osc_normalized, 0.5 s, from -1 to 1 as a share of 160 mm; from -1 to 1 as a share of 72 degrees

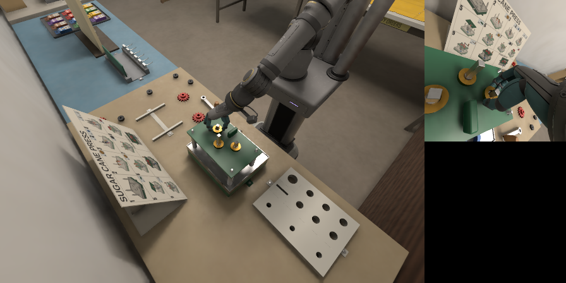R 507 -1 175, 0 0 -100, 71 -71 0, 25, tips 13 18 104, 19 55 105, 3 55 105. Base. Camera 804 285 718, -38 -40 -83, -71 70 -1

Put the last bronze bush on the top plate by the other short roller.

[-0.006, -0.002, -0.018, 0.000, 0.000, 0.000, 0.76, 0.000, 0.000, 0.000, 0.000, 0.000, 0.000, 0.000, 0.000, 0.000, 0.000, 0.000, 0.000]
